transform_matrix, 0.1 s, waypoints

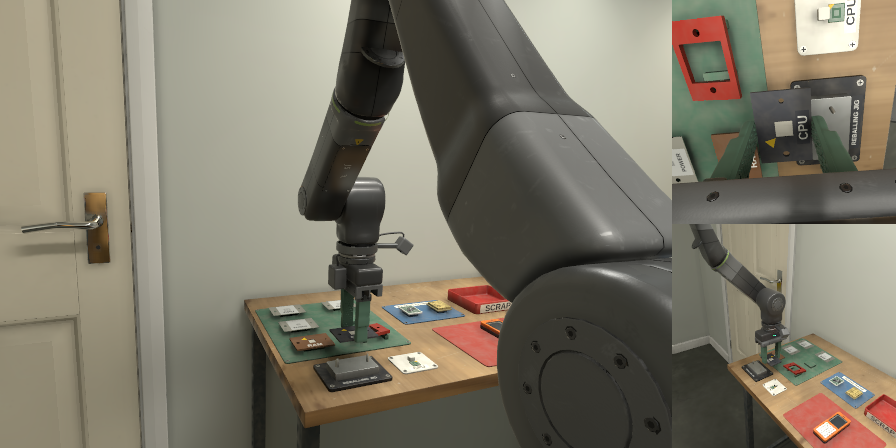R 588 51 878, 0 0 -100, -97 -24 0, 49. Camera -103 189 1177, 98 -14 -17, -14 -99 3
matrix: 0.237 -0.971 0.003 0.588 -0.971 -0.237 -0.002 0.051 0.003 -0.002 -1.000 0.878; gripper: 0.049

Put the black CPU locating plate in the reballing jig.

matrix: 0.237 -0.971 -0.002 0.546 -0.971 -0.237 -0.001 0.061 0.001 0.002 -1.000 0.873; gripper: 0.041
